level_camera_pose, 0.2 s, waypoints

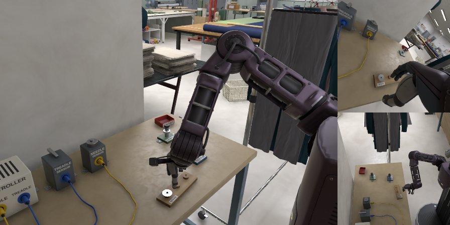R 23 507 603, 0 100 0, -13 0 99, 44, tips 13 11 104, 20 68 105, 5 68 105, -9 34 55, -18 33 50. Base. Camera 667, 1 44 90, 100 -2 0
R506627401500600500487500599044t500500500i500500500m500500500r500500500l500500500 B500500500

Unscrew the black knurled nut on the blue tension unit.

R506627402500600500487500599044i500501500m500499500 B518451484
